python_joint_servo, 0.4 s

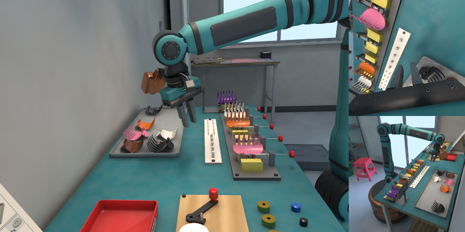R joints 12 -3 106 -7 90 64, 555 -134 115, -25 -7 -97, 93 25 -26, 19. Camera 827 580 365, -29 -91 -29, -95 32 -5
arm.servo_j([0.211, -0.048, 1.854, -0.124, 1.567, 1.115])
arm.gripper.move(0.019)

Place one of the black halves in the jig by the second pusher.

arm.servo_j([0.337, 0.092, 1.738, -0.024, 1.452, 1.563])
arm.gripper.move(0.020)
